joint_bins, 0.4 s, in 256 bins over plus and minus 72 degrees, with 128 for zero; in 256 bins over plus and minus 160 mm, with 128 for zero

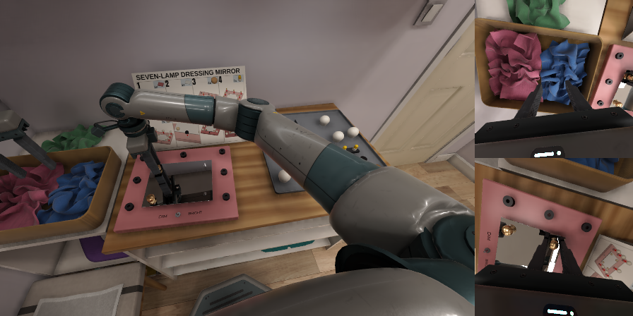R joints 76 -1 -76 78 -107 101 169, 600 118 58, 0 0 -100, 100 -5 0, 33. L joints 83 57 -71 96 87 -104 44, 611 413 155, 0 0 -100, 12 -99 0, 60. Torso joints 646. Base. Head -19 49. Camera 130 -23 568, 62 -21 -76, -33 -95 0

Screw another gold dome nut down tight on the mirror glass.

132 129 122 129 133 123 56 66 128 128 128 128 128 128 128 119 128 128 128 128 128 128
